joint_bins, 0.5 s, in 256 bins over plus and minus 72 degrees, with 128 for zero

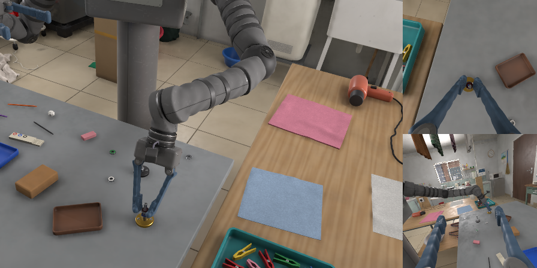R joints -16 26 39 137 -93 94 -72, 343 -238 1086, 42 91 -7, 91 -42 -3, 124. L joints 61 28 -69 77 -151 81 7, 701 146 827, 41 -12 -90, -28 -96 0, 17. Camera 1353 231 1539, -81 3 -59, -6 99 12

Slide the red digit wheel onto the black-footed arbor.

128 128 128 128 128 128 128 255 134 135 123 146 129 137 137 0
